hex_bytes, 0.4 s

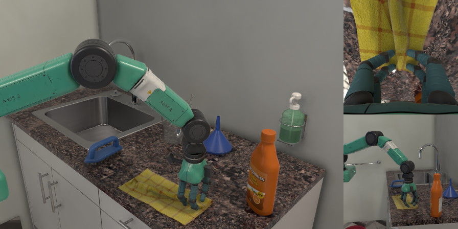R 69 616 796, 3 100 5, 50 -6 86, 24, tips 19 -20 146, 18 20 146, -18 20 146, -18 -19 146. Camera 636, 0 39 92, 100 -1 0

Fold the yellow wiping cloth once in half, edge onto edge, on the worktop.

7F784F80E800800800E9080085C7FF8007A98068007B0800800863802
